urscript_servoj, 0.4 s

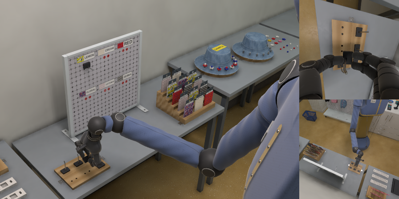R joints 22 10 -3 86 -41 -89 68, 880 -306 868, 31 -17 -94, 84 -41 35, 20, tips 0 -26 160, 15 17 161, -15 17 161. Torso joints 914. Base. Camera 221 834 2076, 26 -79 -56, -94 -34 5
servoj([0.3790, 0.1802, -0.0505, 1.5000, -0.7226, -1.5498, 1.1948])
rq_move(222)
set_thumb([0.000, -0.026, 0.160])
set_index([0.015, 0.017, 0.161])
set_middle([-0.015, 0.017, 0.161])
set_torso([0.914])
set_base([0.000, 0.000, 0.0000])

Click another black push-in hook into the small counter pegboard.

servoj([0.3357, 0.4446, -0.3477, 1.6368, -0.3883, -1.3506, 1.2016])
rq_move(246)
set_thumb([0.000, -0.021, 0.158])
set_index([0.015, 0.014, 0.159])
set_middle([-0.015, 0.012, 0.160])
